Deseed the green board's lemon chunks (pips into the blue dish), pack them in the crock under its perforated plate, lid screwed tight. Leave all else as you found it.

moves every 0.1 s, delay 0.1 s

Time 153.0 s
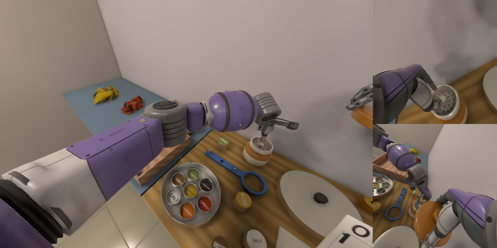C540 R612543302500600500458500591096t514489623i521604625m504603626r487599622e621537222 L584598341517598492438504422014t515473624i515433626m506457574r490460566e487550306 E520540

L489498500491488489500
L489500500492488488500
L489501500492488488500
L490502499493489488500
L491503499493488487500
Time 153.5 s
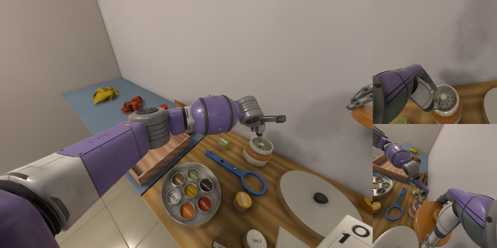C540 R612543302500600500458500591096t514489623i521604625m504603626r487599622e621537222 L579597340540590485458503409014t515473624i515433626m506457574r490460566e475558309 E520540

L491504499494488487500
L491504499495488487500e481517497
L491505499495488487500
L491505499496488486500
L492506498497488486500
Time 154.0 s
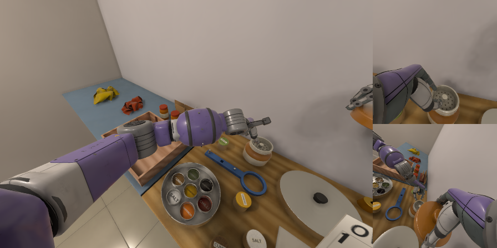C540 R612543302500600500458500591096t514489623i521604625m504603626r487599622e621537222 L575599340564576488480502402014t515473624i515433626m506457574r490460566e465569307 E520540

L492506498497488486500
L491507498498488486500
L490507497499488486500
Rt501550502m500478500r502491502 L491506497499489486500
L492505498500489487500e493524481
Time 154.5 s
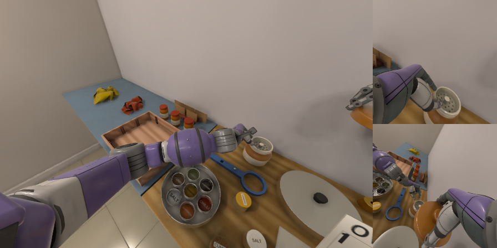C540 R612543302500600500458500591096t515489623i521604625m504603626r487599622e621537222 L571602340582557502502501400014t515473624i515433626m506457574r490460566e459584298 E520540

L495504499500493491500
Rr502492501 L499502499500497496500
hold
hold
Rt499550502i499480504r502493501 L500500500
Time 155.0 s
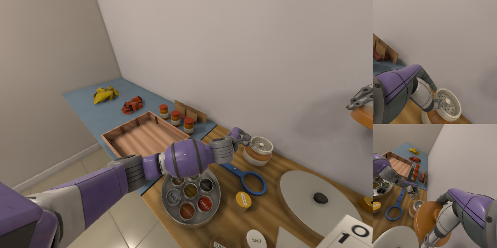C540 R612543302500600500458500591096t515489623i520604625m503603626r487599623e621537222 L570602339586550508508500400014t515473624i515433626m506457574r490460566e458588294 E520540

Lt500504501i500495500m500499502
Lt499520502i500478499m499493517r499500509
Lt497541497i500454491m498466538r498486535
Lt499551487i503449484m496436537r496444548
Rt498550502m501478500 Lt499542483i505460483m497423518r498415530
Lt500526485i504479488m500446500r500428508
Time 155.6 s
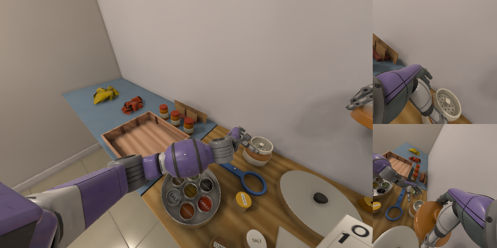C540 R612543302500600500458500591096t515489623i520604625m503603626r487599623e621537222 L570602339586550507508500400096t514524616i517379613m503400617r487413616e458588294 E520540

Lt502511491i504491494m501474494r501462492
Lt502505495m502489495r500484492
hold
Re501495496
Re502488492 Lm500499499
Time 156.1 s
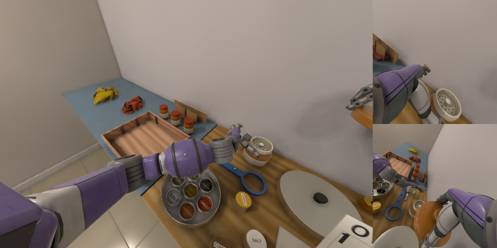C540 R612543302500600500458500591096t515489623i521604625m504603626r487599623e621536221 L570602339586550507508500400096t516536607i521370607m504370608r487370605e458588294 E520540

Re502485489
Re502483489
Re501485490
Re501484491
Re501483491
